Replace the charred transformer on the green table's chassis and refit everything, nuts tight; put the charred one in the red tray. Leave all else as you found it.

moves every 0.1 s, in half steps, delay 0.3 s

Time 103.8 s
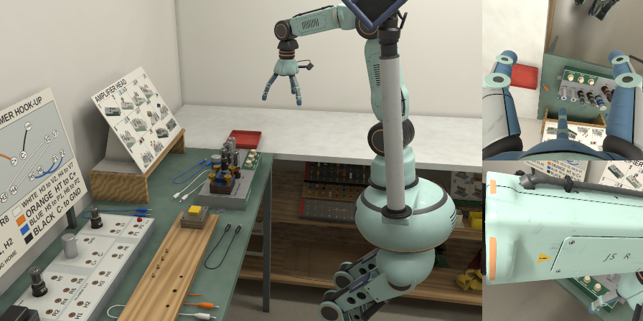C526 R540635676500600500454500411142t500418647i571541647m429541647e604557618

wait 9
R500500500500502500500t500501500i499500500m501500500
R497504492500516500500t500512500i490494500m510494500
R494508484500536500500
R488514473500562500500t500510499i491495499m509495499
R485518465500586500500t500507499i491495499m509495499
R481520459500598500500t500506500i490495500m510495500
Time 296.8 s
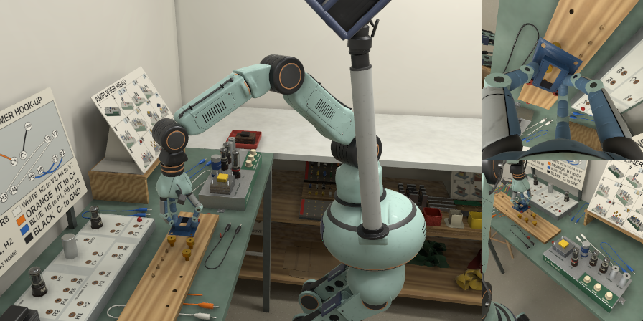C526 R454673518499600500401499516026t500452647i506504645m495504646e526583556

R527500606501502498500
R529500607
R530498608
R529498607
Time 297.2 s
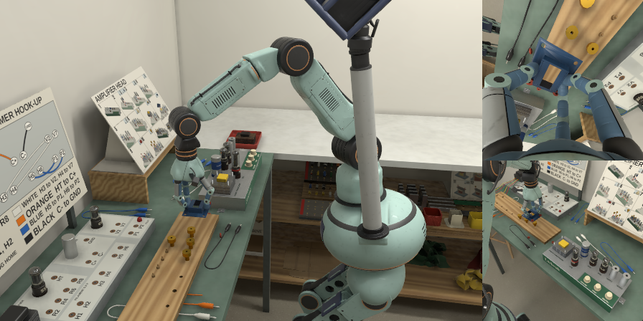C526 R460673541500600500401500517026t500452647i506504645m495504646e533573568

R529498607
R527500606503502499500
R528500605
R527500600
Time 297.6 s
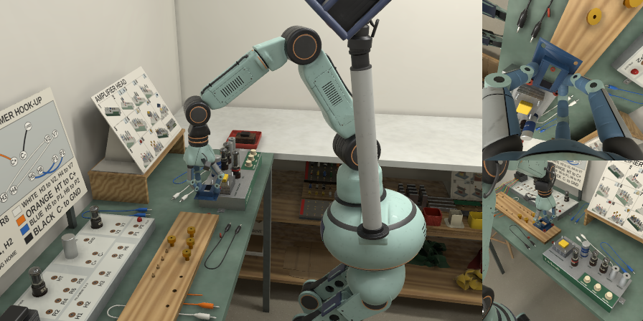C526 R467673565500600499402500518026t500452647i506504645m495504646e541567578

R525498590500502500500
R519500574
R513504550
R507506529503500499500
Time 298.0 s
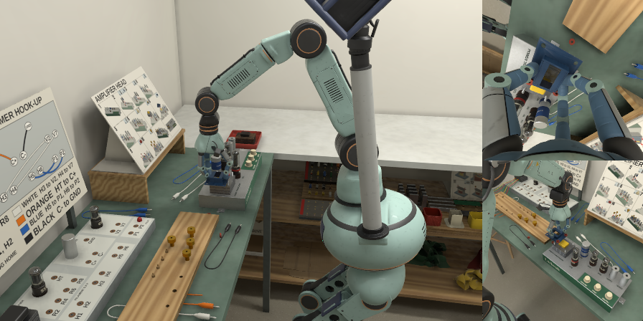C526 R473673590500600499402500519026t500452647i506504645m495504646e548564586

hold
hold
hold
R500500500
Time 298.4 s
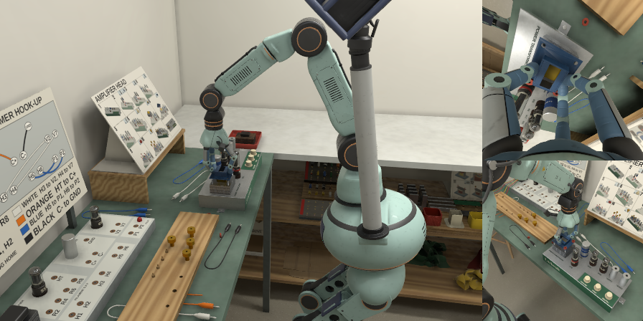C526 R475674598500600500402500519026t500452647i506504645m495504646e548564588

hold
R500502500499502497500
R500506500
R500506500498502499500
R500506500
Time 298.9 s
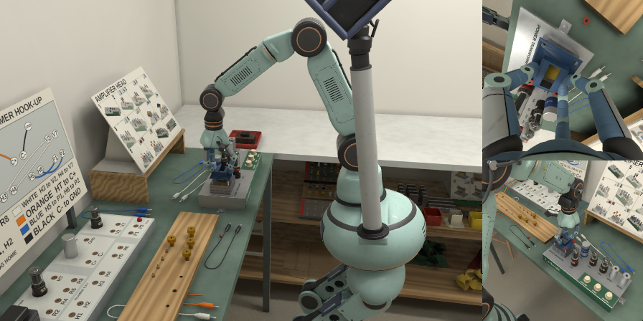C526 R475674598500600500402500519026t500452647i506504645m495504646e548564588

R500506500
R500506500
R500506500
R500508500
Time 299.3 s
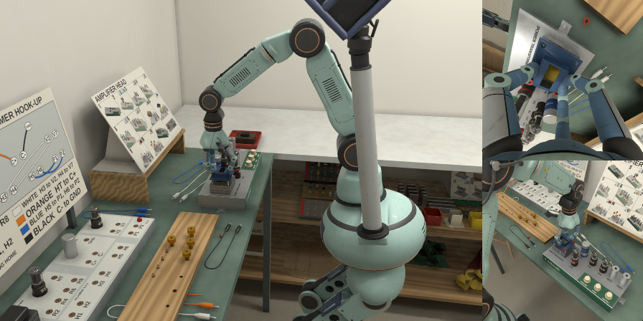C526 R475676598501600499402501521026t500452647i506504645m495504646e547564588

hold
hold
hold
R500504500
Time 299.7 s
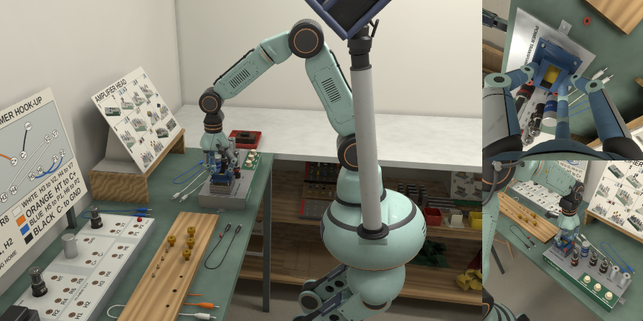C526 R475677598501600499402501521026t500452647i506504645m495504646e546565588

R500510500
R500512500
R500508500
R502504501
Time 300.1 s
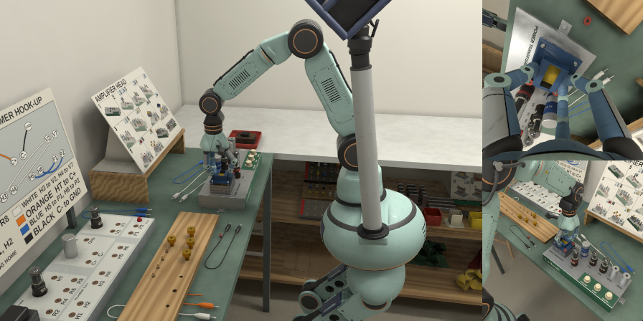C526 R475678598501600499402501521026t500452647i506504645m495504646e546565589

R502504501
R500502500
hold
hold
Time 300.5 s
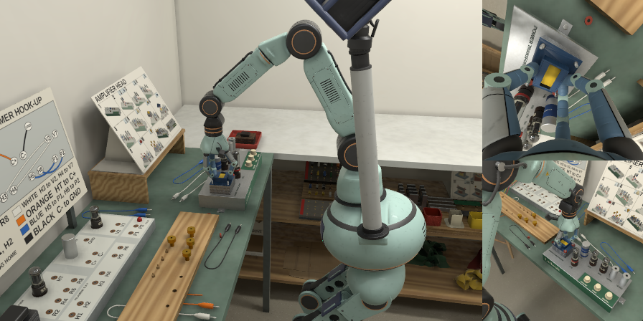C526 R476680598501600499402501521025t500452647i506504645m495504646e545566589

Rt500506499i494496496m506496496
R498502499t500501500i499500500m501500500
R497500501t500498500i502501500m498501500
R497498501t500496500i504502500m496502500
R498492499502500501500t500490500i514508500m486508500
R500484500503500503500t500478499i535520501m466519500
R503470499t500478500i538522502m461522501
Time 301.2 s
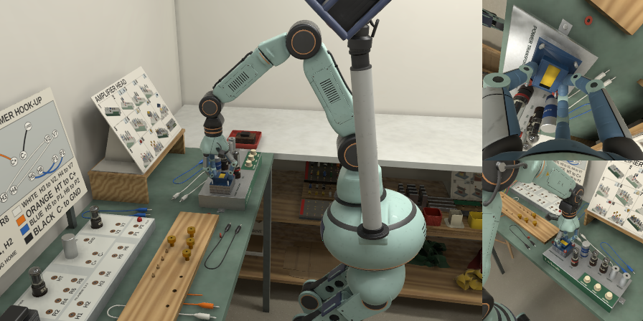C526 R475680598501600499402501521029t500450647i507505646m493505646e545566589

R503462499t500488500i529516500
R503464499t500501500
R501474498t500507500i506503499m494503499
R500486500t500509500
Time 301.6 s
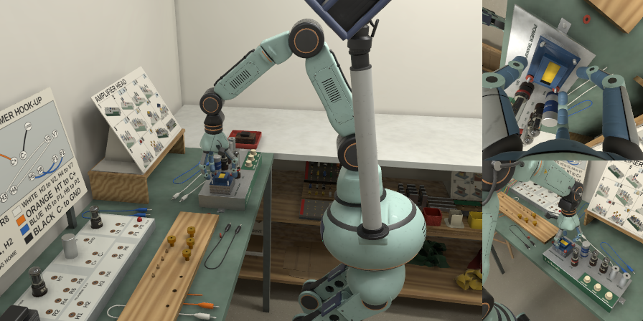C526 R475676598500600500402500521085t500429647i535521648m465520648e547564588

Rt500509500
Rt500509500
hold
R499500497t500506500i495497500m505497500
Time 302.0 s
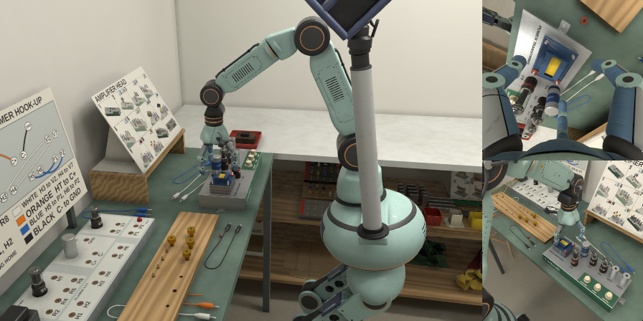C526 R476670598500600500402500521105t500433647i550528647m450529647e550563588

R494502489499494506500t500511500i490494500m510494500
R488502477499488513500t500510500i490494500m510494500
R481502459497482521500t500508500i490494500m510494500
R476502445496476529500t500505500i489494500m510494500
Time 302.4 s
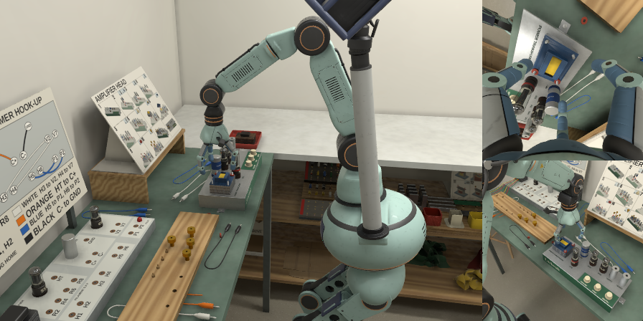C526 R475670598500600500402500521098t500442647i549528647m451528647e550563588

R472502439498474534500t500511500i495497500m505497500
R472504439500474535500t500511500i495498500m505498500
R473510438501472536500t500502499i496498499m504498499
R473518442502474534500t500504499i490494498m511494498
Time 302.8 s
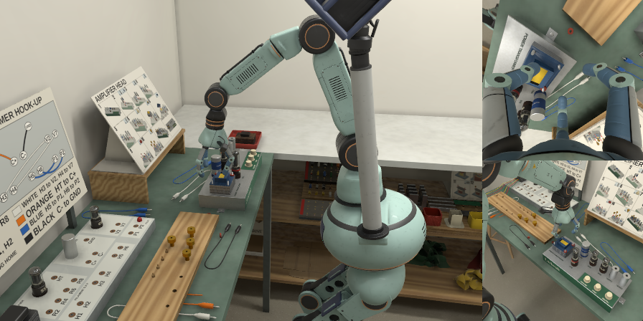C526 R471671589485599498401485508071t500453647i536521647m463521647e554561586

R480538456502482521500i498499499m502498499
R486556472501490507500t500508499i495497499m505497499
R493564486501494503500t500501501i503502501m496502501
R498562495t500499501m497502501
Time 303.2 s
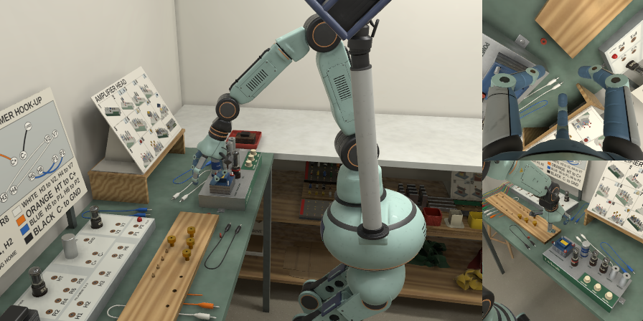C526 R464673576461592493409461488056t500461646i530517646m470517646e556560584

R500550500
R502532501
R502518501
hold
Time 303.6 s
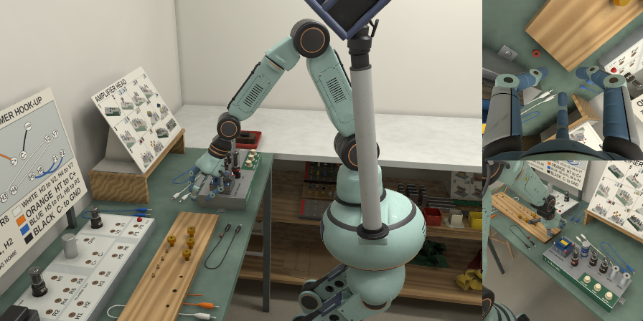C526 R462687572459591492411458483053t500465647i530517646m470517646e545565583

hold
hold
R500508500
R501518498
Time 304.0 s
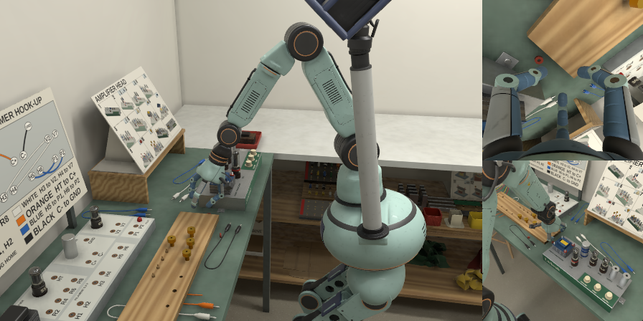C526 R462691572459591492411458483054t500465647i530518646m470518646e543566583

R501526498
R500528500
R500522500
R500512500
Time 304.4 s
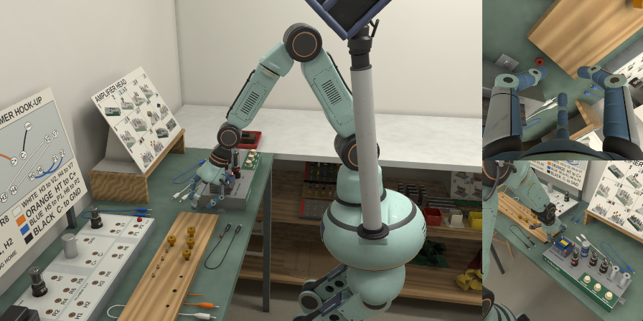C526 R463692572459591492411458483055t500465647i530518646m469518646e542567583

R500506500
hold
Rt500497501
Rt500496501
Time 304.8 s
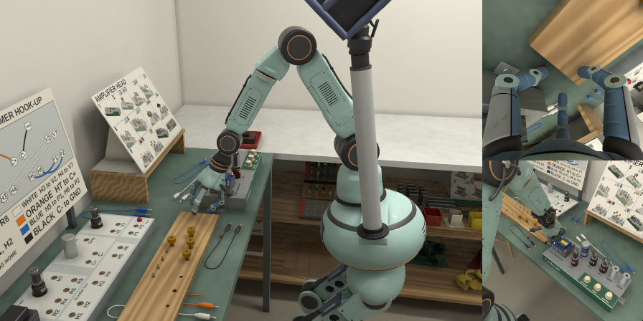C526 R463697572459591492411458483053t500466646i530518646m469518646e539569582

R501504498
R506504496t500495501
R514502493
R524502491t500493502
R531502490t500493502
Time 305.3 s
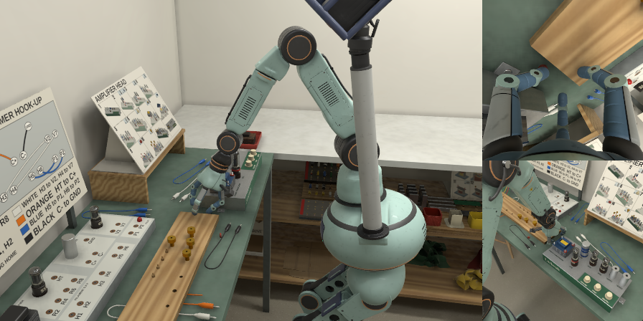C526 R463697572459591492411458483053t500467646i530518646m469518646e539569583

R531502490t500492502
R531504490t500492502
R531504490t500492502
R531504490t500491502
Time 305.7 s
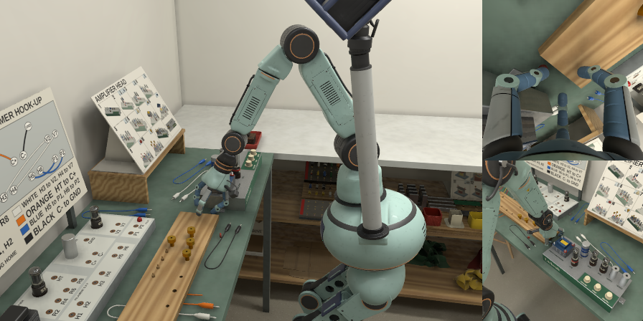C526 R468697570458591492411458483053t500467646i530518646m469518646e542567582

R534504489
R532504488t500490502
R532504488t500489502
R532504488
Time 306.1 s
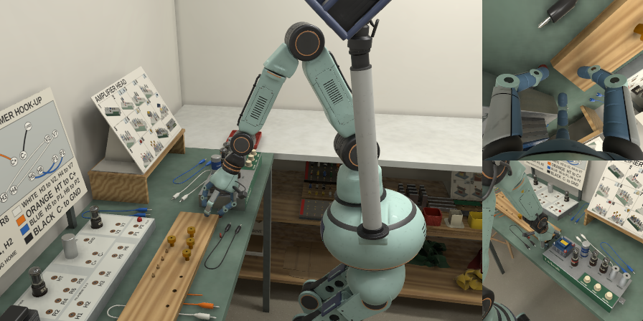C526 R473697569458590492411457483053t500467646i530518646m469518646e544565582

R532504488t500488502
R532504488
R529504489
R522504490t500487503
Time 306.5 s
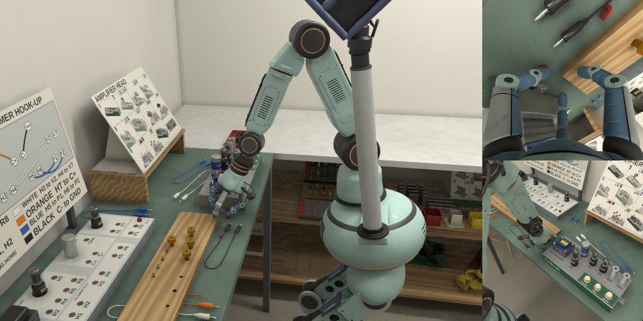C526 R480697567458591492411457483053t500467646i530518646m469518646e548564581

hold
R504504495t500486503
hold
hold
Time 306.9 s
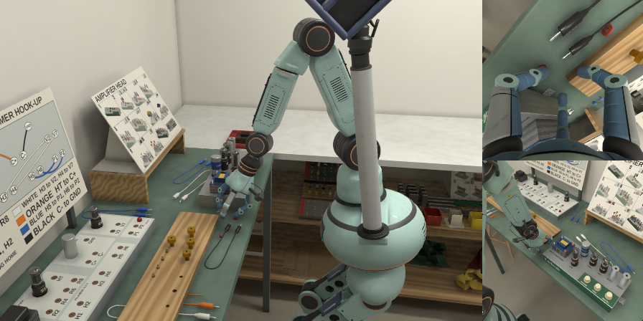C526 R486697566458591492411458483053t500467646i530518646m469518646e550562581

Rt500486502
hold
Rt500485502
R502500496t500485503
R502488496
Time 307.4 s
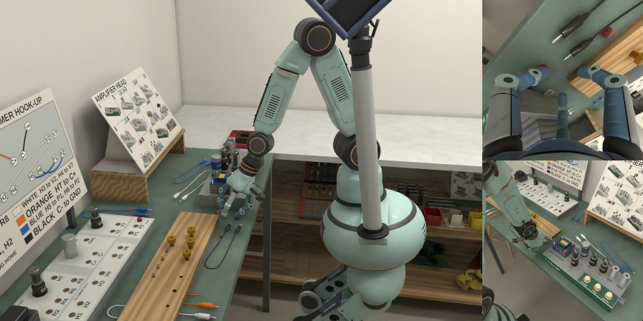C526 R486697566459591492411458483054t500466646i530518646m469518646e551562581

R501478494
R496480485502502501500t500492501
R491484476t500505499e508494493
R486486472t500511498e517504497
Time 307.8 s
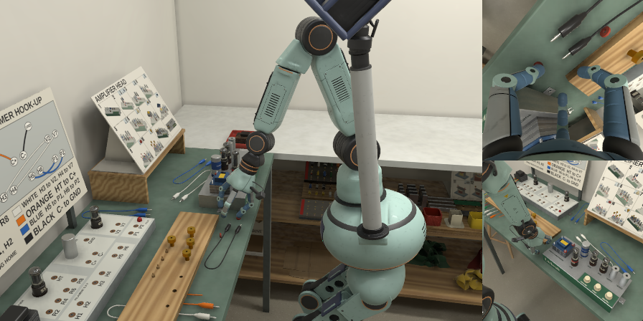C526 R486695565459591492411458483060t500456648i530518646m469518646e552562581

R491482465498500499500t500511498
R482478442
R469496422499502497500
R467504417501504498500
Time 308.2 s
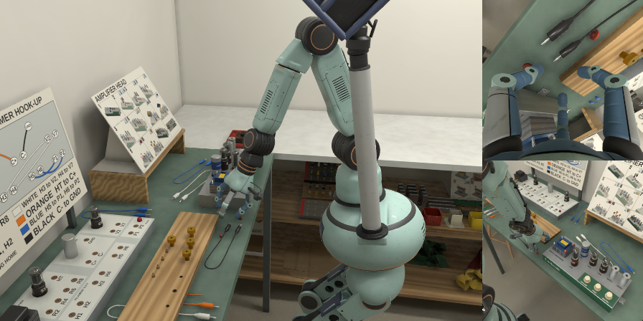C526 R484693561458591493411457484058t500460647i530518646m469518646e553561580

R473506424500504500500
R482518452
R489528482
R489520495
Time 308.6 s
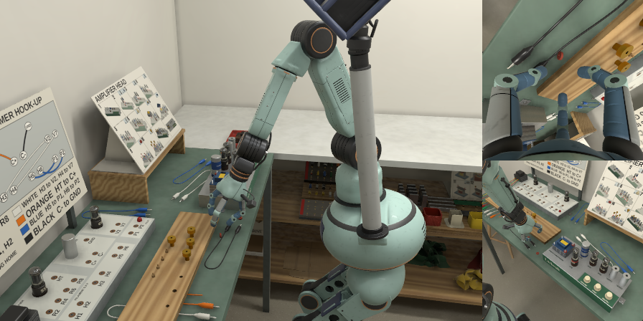C526 R478692543459591494410458486055t500464647i530518646m469518646e548564573

R487504499
R489492500
R489484500
R491478500
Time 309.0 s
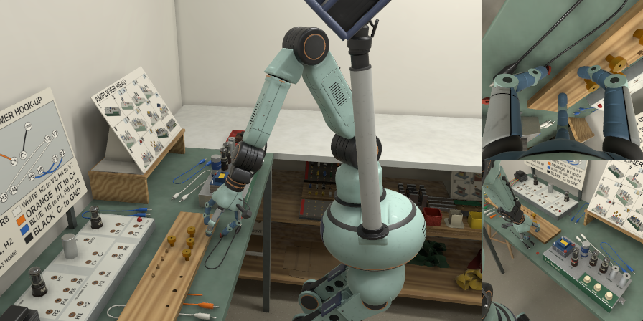C526 R475696540459591494410458486055t500464647i530518646m469518646e543567570

R494474499
R496482498
hold
hold
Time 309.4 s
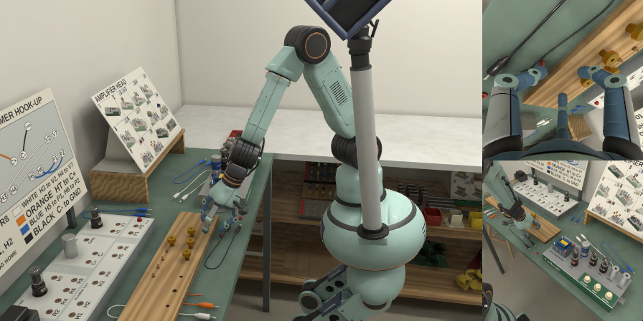C526 R474692540458591494410458486055t500464647i530518646m469518646e545566571

R513510501
R521518503
R517524501
R507526499
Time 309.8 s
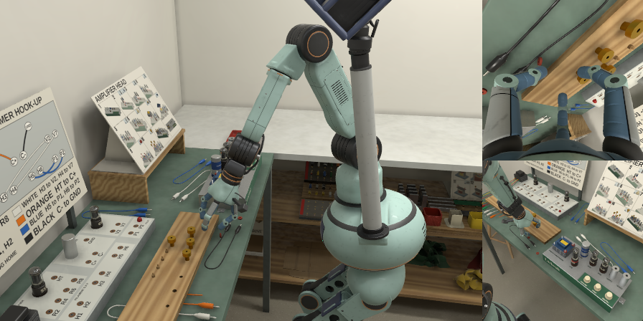C526 R474691540458591494410458486055t500464647i530518646m469518646e546565572

R496518498
R490508498
R488502497
R488500497
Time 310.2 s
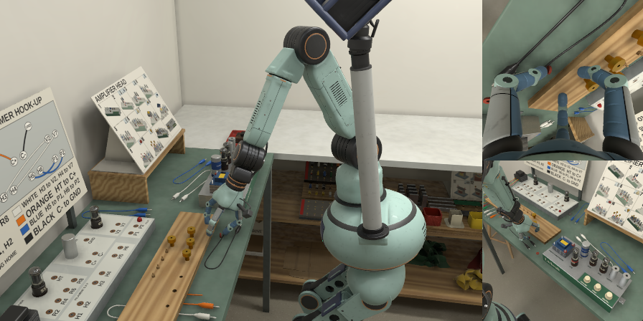C526 R477696540459591494410458486055t500464647i530518646m469518646e544566570

R487498499
R488498497
hold
R498500499
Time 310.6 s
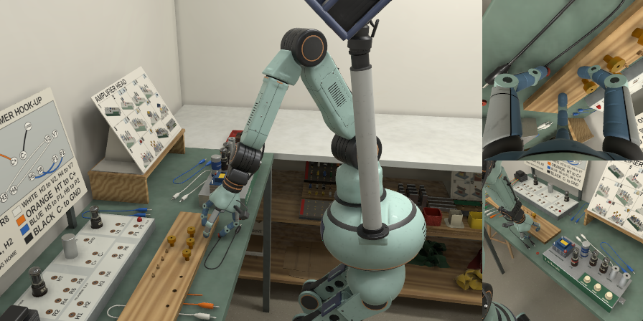C526 R474696539459591494410458486055t500464647i530518646m469518646e542567570

R501494503
R502488505
R506484507
R505482509
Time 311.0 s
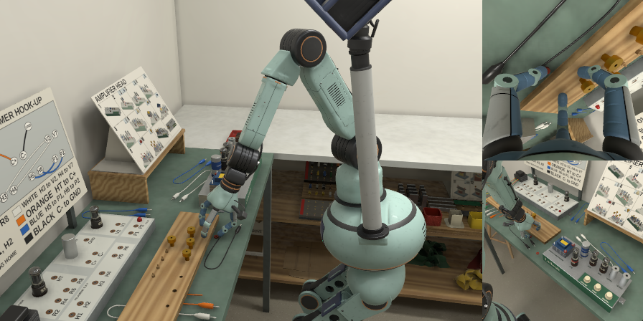C526 R473696539458591494410458486055t500464647i530518646m469518646e542568569

R504488506
R501496503
hold
hold
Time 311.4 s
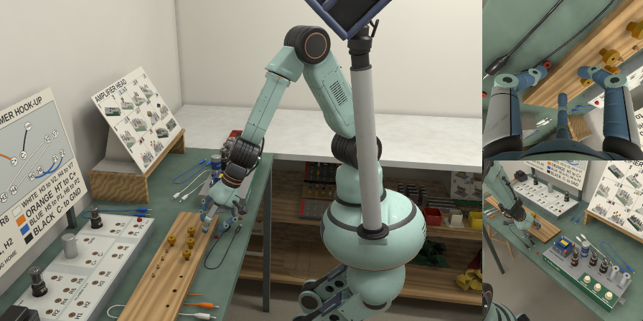C526 R474692541458591493410458486055t500464647i530518646m469518646e545566571

R491502496500502500500
R483508494500504500500
R483514494500506500500
R486518496
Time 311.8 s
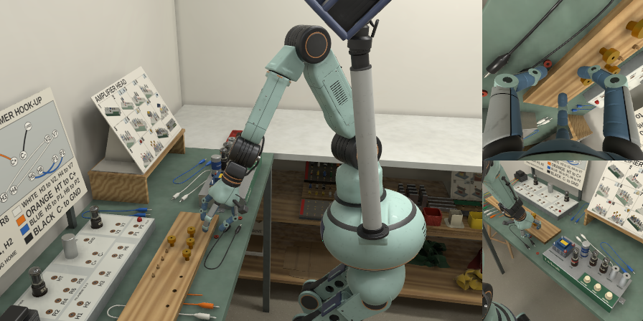C526 R473692541458591494410458486055t500464647i530518646m469518646e545566572

R494516499
R497514501
R500508500
hold
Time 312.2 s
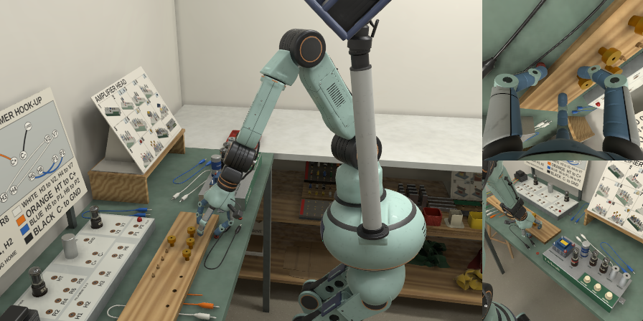C526 R470696540458591495410458489055t500464647i530518646m469518646e541568570

hold
Rt500497501
hold
R499502506t500496501
R500502515
R501502522t500495502
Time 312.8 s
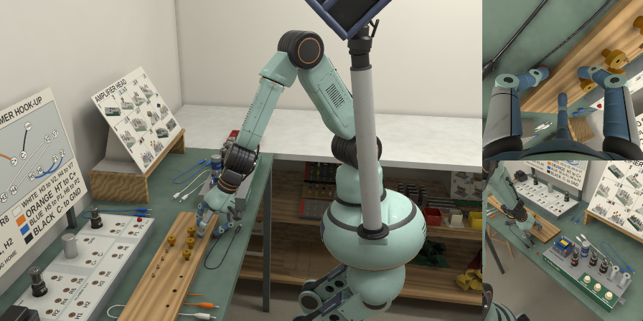C526 R470697540458591495410458489053t500467646i530518646m469518646e540569569

R502500525t500494502
R502500529
R502502534t500493502
R506502536
